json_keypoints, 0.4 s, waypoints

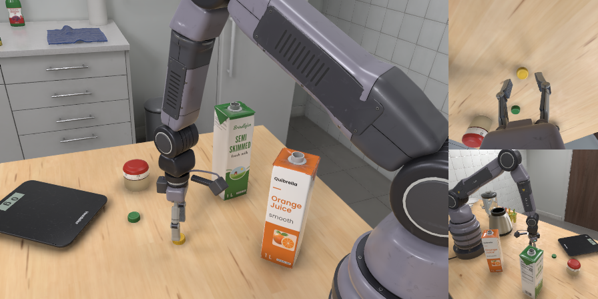R 330 229 946, -1 -1 -100, -93 36 1, 45. Camera -237 324 1461, 82 -26 -51, -27 -96 5
{"arm": {"points": [331.3, 230.3, 1066.0, 360.6, 217.4, 945.9, 299.7, 240.8, 946.2]}}

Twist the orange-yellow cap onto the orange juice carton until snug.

{"arm": {"points": [332.5, 229.2, 1038.9, 362.5, 217.2, 918.8, 301.6, 240.5, 919.0]}}
